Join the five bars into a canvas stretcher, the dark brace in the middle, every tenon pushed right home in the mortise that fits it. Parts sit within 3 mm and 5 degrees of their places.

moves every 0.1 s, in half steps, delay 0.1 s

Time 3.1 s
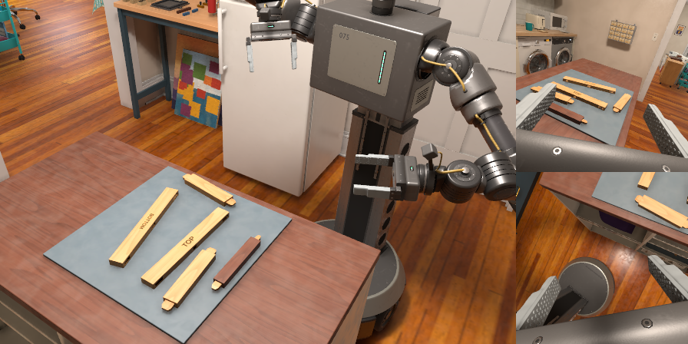C536 R516632551509590457400506493110e463576620 L557649451403507522523501597110e673673463

hold
B504500498
B514500492
B529500485
B543499477
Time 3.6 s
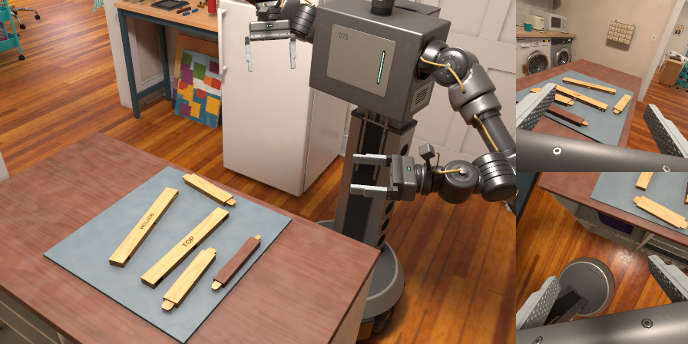C536 R514632550508590457400506495110e461576620 L553649449403507524524501597110e670673461

L488506492 B553499472
R491504496 B559498468
B562498468
B561498468
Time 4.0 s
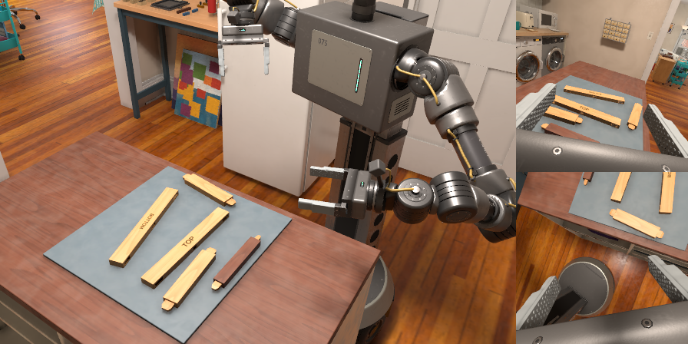C536 R492632542504590457400506503110e449576616 L523650438406507532532501595110e645673442

B556499472
B549499474
B537499480
B523499487
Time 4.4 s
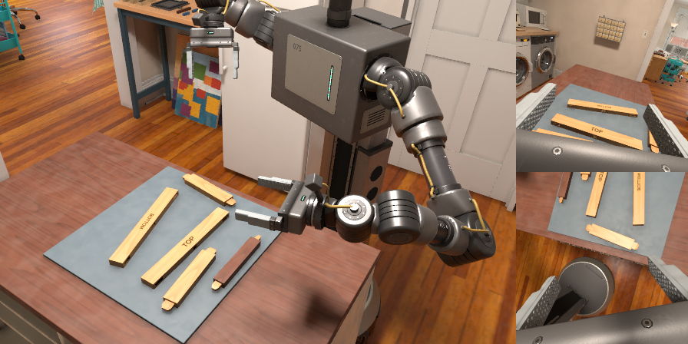C536 R472633535501590457401507511110e434576614 L495650429408507539540501592110e615673423

R509496504 B509500496
hold
hold
hold
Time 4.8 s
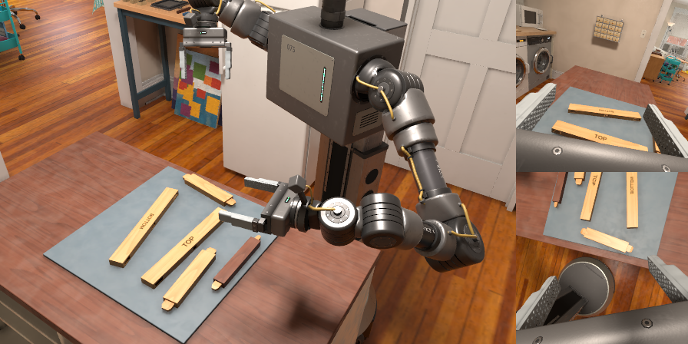C536 R470632535500590456401506512110e430576613 L491649429409507541541501591110e606673419

hold
hold
R499500502
hold
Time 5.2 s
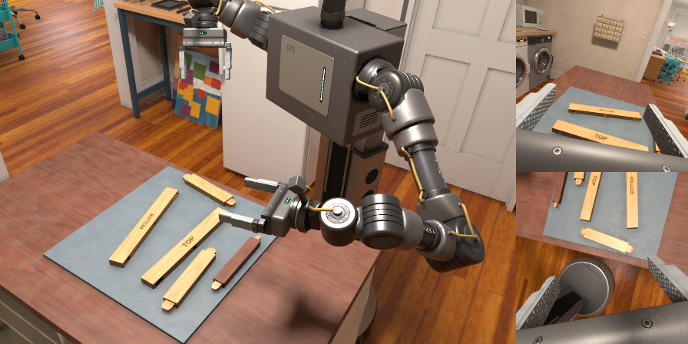C536 R469632535500590456401506512110e430576613 L490649429409507541541501591110e607673419

hold
hold
hold
E512503
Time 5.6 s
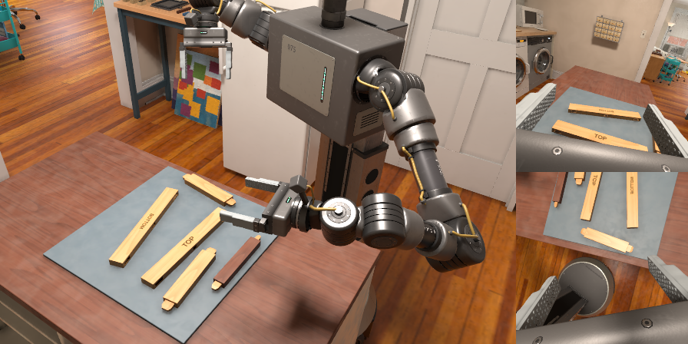C536 R469632535500590456401506512110e430576613 L490649429409507541541501591110e607673419

E535507
E558513
E567514
E552511
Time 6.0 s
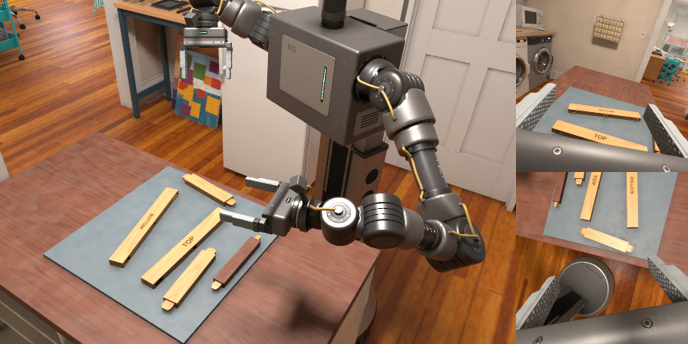C536 R469632535500590456401506512110e430576613 L491649429409507541541501591110e607673419

hold
hold
hold
hold
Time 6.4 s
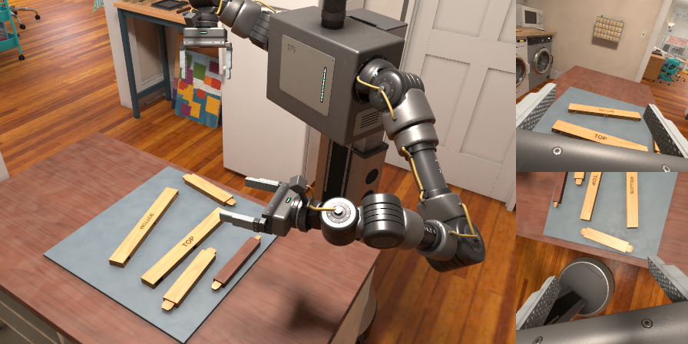C536 R469632535500590456401506512110e430576613 L490649429409507541541501591110e607673419

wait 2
R495508493500500500460e503496497 L497506500502498494460
R489520482502502501460e502494489 L492512501505494486460
R478540465502504501460e501496472 L483524501508488473460
R465558448502506501460e493508454 L475538502512482460460
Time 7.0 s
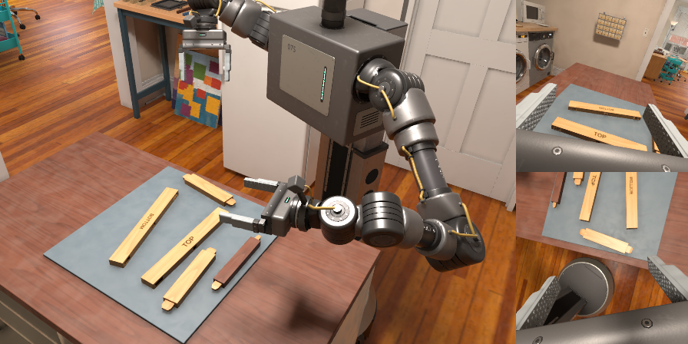C536 R468634533500590457401506513103e431575612 L490650429409510539539498592102e606672418

R455574434503508503473e483528432 L470548501515476449500
R450586430504510501500e478548419 L469554502518470444500
R450592427504510501500e479558418 L470554501516464442500
R448594425503510503500 L472552502516458442500e413434463
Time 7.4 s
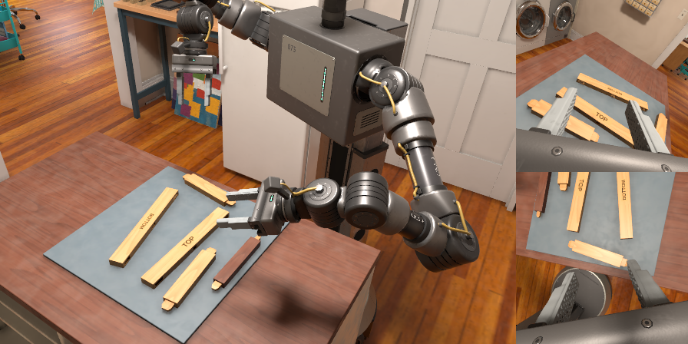C536 R460648521497591459402505518062e428580599 L484660429411537527520478595062e597666413

R451594428502510504500 L472554502513454445500e410418463
R453596429502510504500 L473556500512452447500e399410470
R454596431503508503500 L472562502509450450500e387416483
R455598434503508503500 L468566504507448453500e374414498
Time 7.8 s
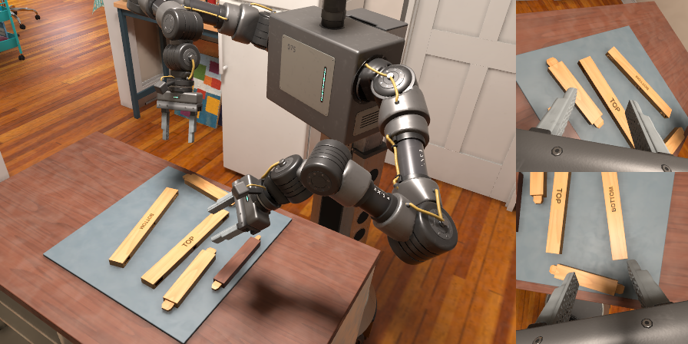C536 R450668506493592462403503525062e425594584 L478671430427568507479468592062e579651406

R456596438502508501500 L468564504504448456500e376400508
R458596439502508501500e505580446 L472562505502446459500e374388522
R465590443500508503500 L476562503497442460500e367386540
R474582454500506503500 L480562501495442461500e362404563
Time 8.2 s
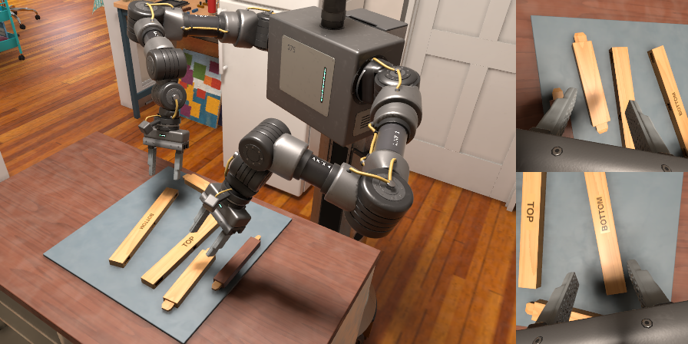C536 R441688493490593466405501530062e425609571 L471685430453587487438478576062e553631408

R484564467 L483560495492450467500e377434570
R489542479 L485556492491462476500e409464561
R497524492 L491552492495478488500e447492539
L494538492e474496520
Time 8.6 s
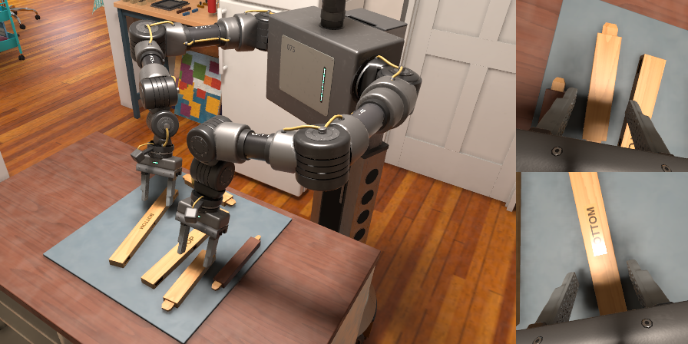C536 R436702486489594466405500532062e427619564 L467697429481594470413498550062e530617420

L498522493e491494508
L500510497
hold
hold
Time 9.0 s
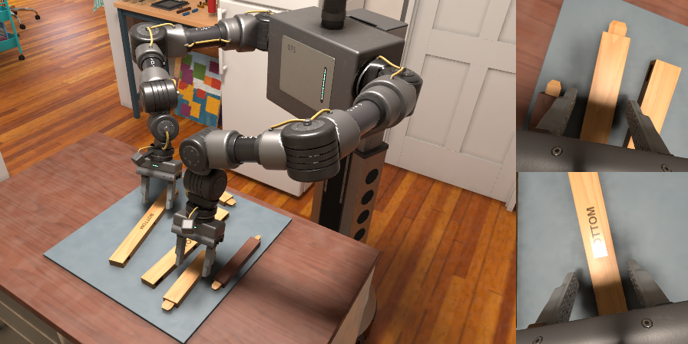C536 R436702485488593466405500532062e427620564 L466702428484594469411500546062e526616423

R498512496 L497510497499500502500e493498505
R497524492 L497522492e492496506
R496530489 L495528490
R495526490 L495526490500500500500
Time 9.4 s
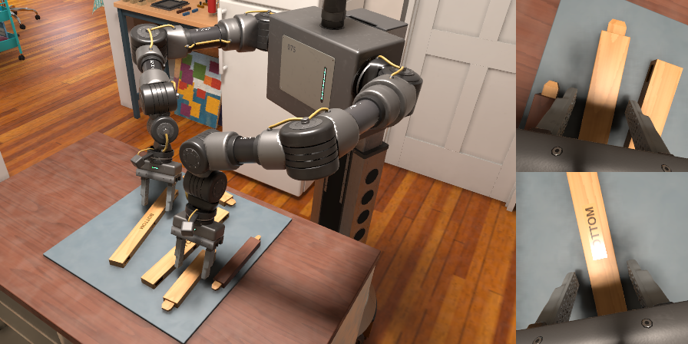C536 R436705484488593466405500532062e427621564 L465705427484593468411500546062e525616424

R498516493 L497516495
hold
hold
L502500501
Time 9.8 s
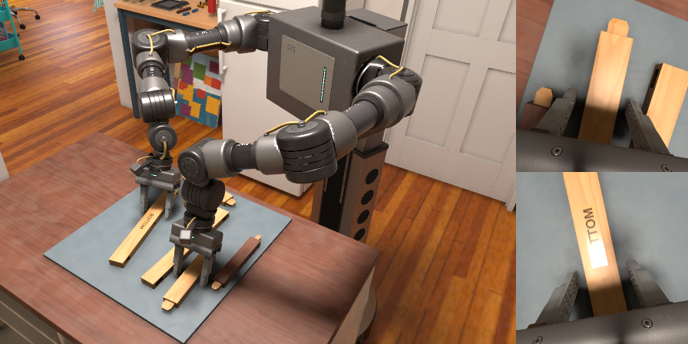C536 R435708483489593466405500532062e428624562 L465708426484594469411500546062e525618424

R499500502500500500460 L502500501500500500460
R499500502500500500460 L500500500500500500460
R500500500500500500460 L500500500500500500460
L500500500500500500460
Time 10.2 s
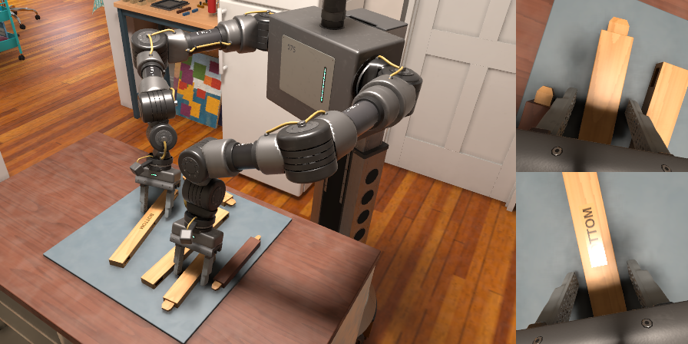C536 R435708483488593466405500532061e428624562 L465708426484593468411500546056e525618424

R500500500500500500460 L500500500500500500460
R500500500500500500490 L500500500500500500490
R500500500500500500490 L500500500500500500490
R500500500500500500490 L500500500500500500490
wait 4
L500486500
L499470502
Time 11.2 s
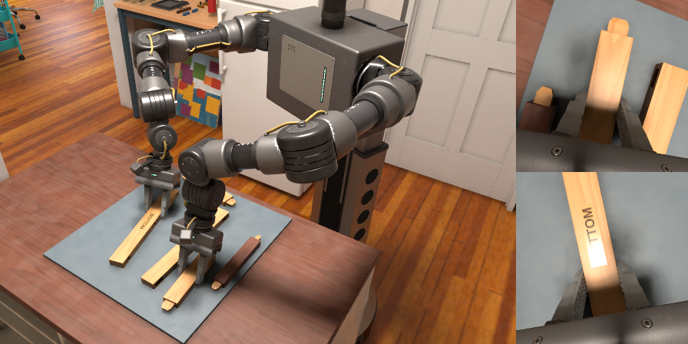C536 R435708483488593466405500532037e428624562 L465708426484593468411500546037e525618424

L495448506500502500500e495450509
R502498501 L488436511500508500500e494436513
R502488501 L473446522500528500500e501448508
R500472503 L461466532500550500500e503474503
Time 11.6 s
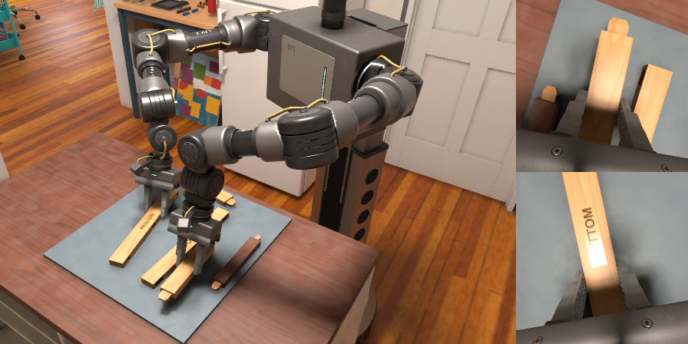C536 R435708483488593466405500532037e428624562 L463699427483593469412500548037e525609425

R496450505 L450482542500564500500e499498502
R492436515500502500500 L444488546500570500500e493504505
R478442547500508500500 L442492551500570500500e489502509
R463460579500514500500 L441492552502570501500e485496514
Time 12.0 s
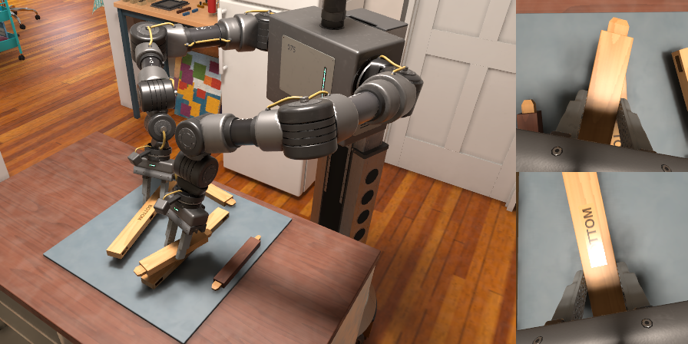C536 R435700484488593466406500533037e427618564 L454694435472594478439500579037e524607426

R451484601500518500500 L443496553502570501500
R447498605500520500500 L443498553499570502500
R452512594500518500500 L445504550499572502500
R464520575500514500500 L445508550502572501500
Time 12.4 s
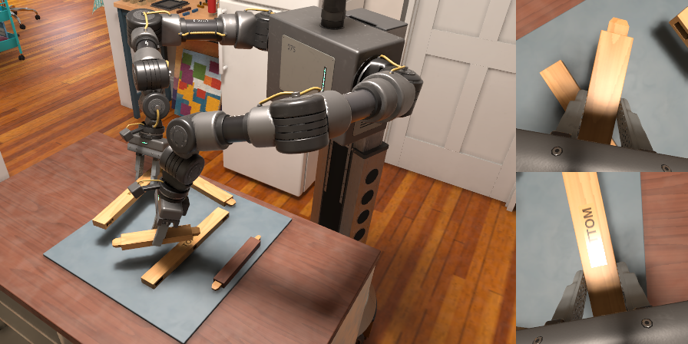C536 R426695503484593468410500544037e421614582 L442693446465594494485500599037e520606430

R478530547501508498500 L448510547502570501500
R488536526500504500500 L450514544502566501500
R495538512500502500500 L459520538499552502500
R498540506 L469530529499538502500
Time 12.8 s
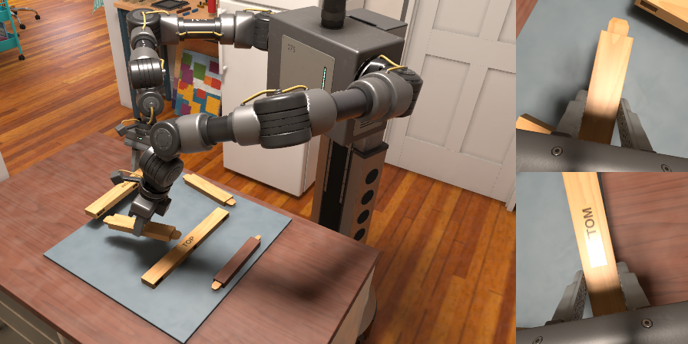C536 R420700514482593469413500550037e419618592 L431696456467593513534500594037e513609438

R500534500 L479534518500520500500
R501528498 L486530509
R501514498 L495518503
hold
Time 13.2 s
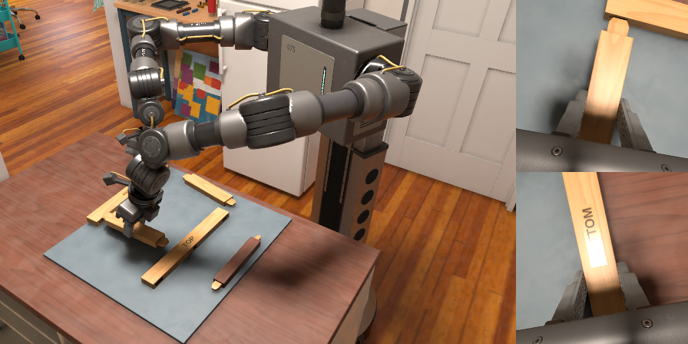C536 R420708515482593469414500550037e419623593 L426702461470593518550500586037e507615445

hold
hold
hold
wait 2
L502506501
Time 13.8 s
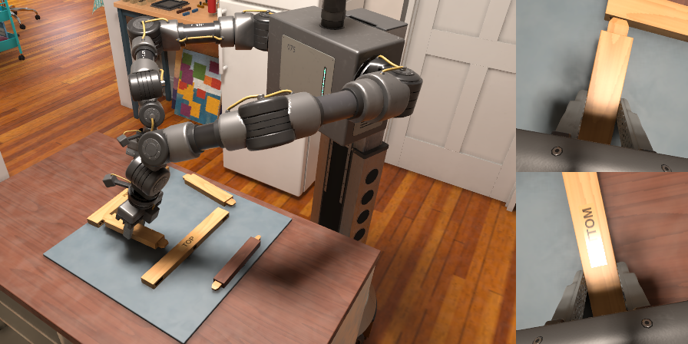C536 R420708515482593469414500550037e419624593 L426703461469593518550500587037e507615446

L500514500
L499522502
L496524505
L493518505499500502500
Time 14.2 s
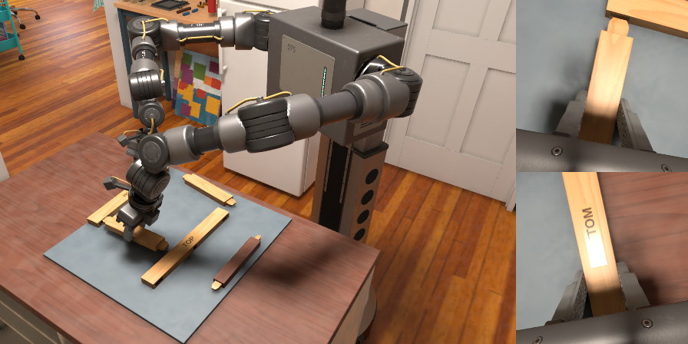C536 R420708515482593469414500550037e419624593 L426705461469593518550500587037e506617446

L492510503
L490506505
L489502506
L488500508
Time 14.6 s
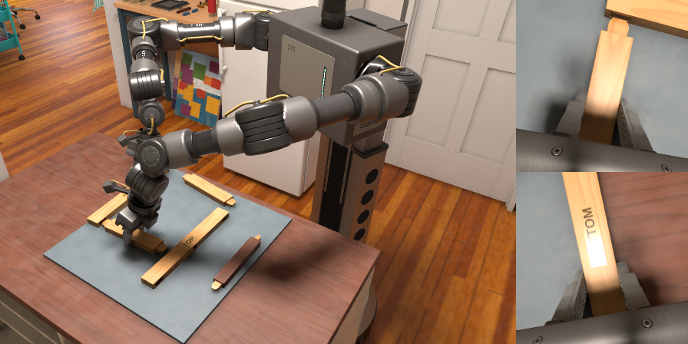C536 R420708515482593469414500550037e419624593 L424708462469593518550500587037e505620448

L489500506
L485500508
L484500510
L484500510
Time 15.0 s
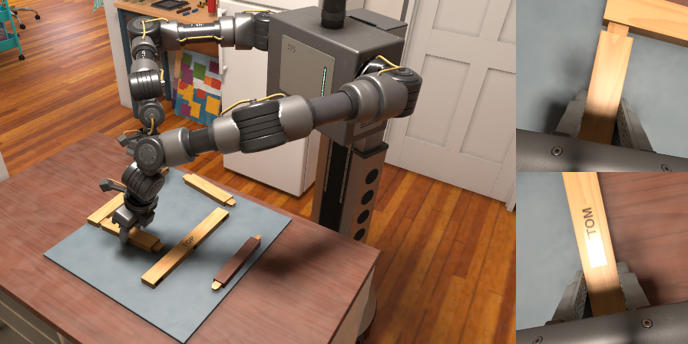C536 R420708515482593469414500550037e419624593 L421708463469593518550500587037e503621452

L488500508
L493500505
hold
hold
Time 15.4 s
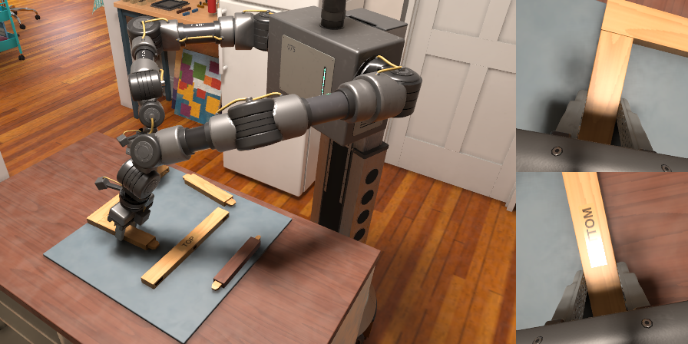C536 R420708515482593469414500551037e419624593 L419708465469593518550500587037e501622455

L499500502500500500519
hold
hold
hold
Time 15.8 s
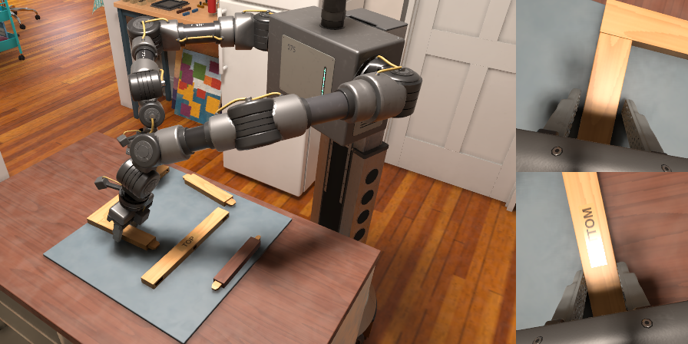C536 R420708515482593469414500550037e419624593 L419708465469593518550500587056e501622456

L501498498
L507486495
L512470492
L525448487500498500500
